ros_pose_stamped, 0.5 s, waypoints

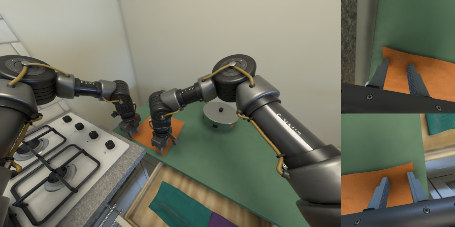R 466 31 861, 0 0 -100, -87 50 0, 36. L 561 203 860, 0 0 -100, 87 -49 0, 36. Base. Head -1 41. Camera 135 -2 1388, 75 -2 -66, -2 -100 0
right_pose: {position: {x: 0.4658, y: 0.0305, z: 0.8613}, orientation: {x: -0.500, y: 0.866, z: -0.002, w: 0.001}}
right_gripper: {position: 0.0363}
left_pose: {position: {x: 0.5614, y: 0.2025, z: 0.8600}, orientation: {x: 0.864, y: 0.504, z: 0.000, w: 0.001}}
left_gripper: {position: 0.0361}
base: {forward: 0.0000, left: 0.0000, turn_left: 0.000}
head: {pan: -0.021, tilt: 0.721}

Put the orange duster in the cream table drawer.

right_pose: {position: {x: 0.4659, y: 0.0308, z: 0.8534}, orientation: {x: -0.500, y: 0.866, z: -0.002, w: 0.001}}
left_pose: {position: {x: 0.5610, y: 0.2028, z: 0.8515}, orientation: {x: 0.864, y: 0.504, z: 0.000, w: 0.001}}
base: {forward: 0.0001, left: 0.0000, turn_left: 0.000}
